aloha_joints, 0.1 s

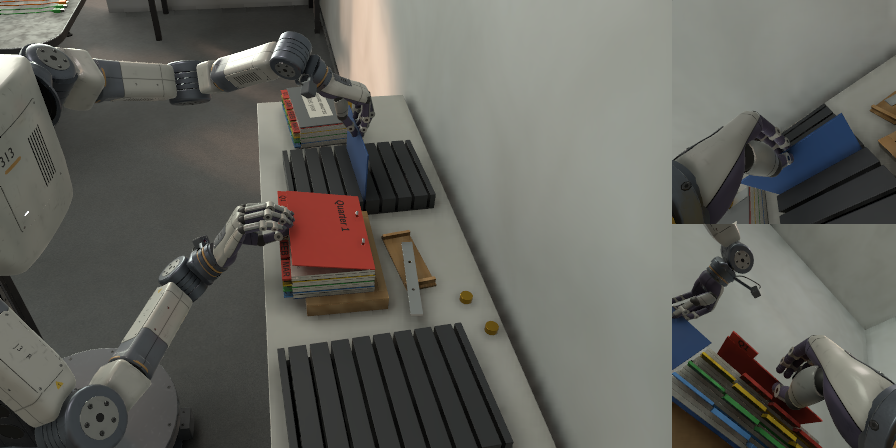R joints 36 18 -83 100 -90 -70 95, 528 62 124, 99 15 -3, 1 17 98, 15, tips 15 31 124, 21 61 125, 4 61 125, -13 61 122, -28 62 109. L joints 51 49 -34 98 37 -79 38, 656 348 148, 17 3 -99, -97 -18 -17, 0, tips 15 -41 124, 21 -53 125, 3 -53 125, -13 -53 122, -28 -51 109. Torso joints 571. Base. Camera 644 -739 818, -2 76 -65, 100 3 0
[0.893, 0.851, -0.587, 1.711, 0.645, -1.386, 0.655, 0.00, 0.015, -0.041, 0.124, 0.021, -0.053, 0.125, 0.003, -0.053, 0.125, -0.013, -0.053, 0.122, -0.028, -0.051, 0.109, 0.635, 0.320, -1.445, 1.752, -1.565, -1.217, 1.666, 0.15, 0.015, 0.031, 0.124, 0.021, 0.061, 0.125, 0.004, 0.061, 0.125, -0.013, 0.061, 0.122, -0.028, 0.062, 0.109, 0.571, 0.000, 0.000, 0.000]

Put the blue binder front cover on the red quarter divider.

[0.945, 0.854, -0.597, 1.715, 0.667, -1.422, 0.657, 0.00, 0.020, -0.079, 0.102, 0.019, -0.031, 0.114, 0.005, -0.044, 0.120, -0.012, -0.045, 0.118, -0.027, -0.049, 0.108, 0.584, 0.353, -1.463, 1.861, -1.577, -1.243, 1.586, 0.14, 0.015, 0.031, 0.124, 0.021, 0.061, 0.125, 0.004, 0.061, 0.126, -0.013, 0.061, 0.121, -0.028, 0.063, 0.109, 0.572, 0.000, 0.000, 0.000]
